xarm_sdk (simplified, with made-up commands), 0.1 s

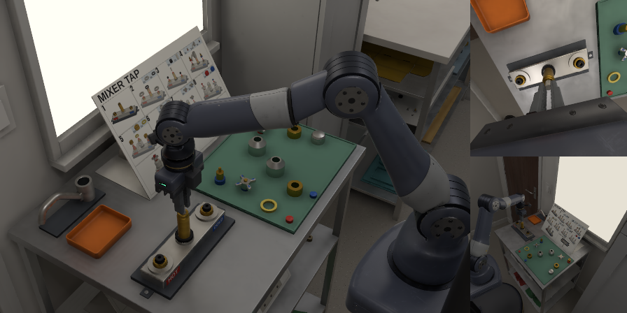R 511 305 1002, 0 -1 -100, 14 -99 1, 11. Base. Camera -145 928 1917, 48 -59 -65, -77 -64 1
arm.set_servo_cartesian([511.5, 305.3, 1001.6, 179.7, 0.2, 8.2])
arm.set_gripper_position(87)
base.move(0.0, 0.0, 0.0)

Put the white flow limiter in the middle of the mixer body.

arm.set_servo_cartesian([511.5, 305.8, 992.6, 179.7, 0.1, 8.2])
arm.set_gripper_position(0)
base.move(0.2, 0.1, 0.0)
